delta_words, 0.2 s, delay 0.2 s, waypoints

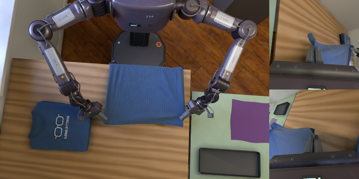R -161 1161 -1, 63 60 -49, -78 52 -36, 3. L 283 1169 5, -63 53 -57, -72 -66 19, 3. Base. Camera 2074, 1 99 14, 100 -1 0

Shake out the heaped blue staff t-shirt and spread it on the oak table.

R left 1 down 2 near 4 tipaway 0 close 3 L down 2 near 3 tipaway 1 open 1 B573497500
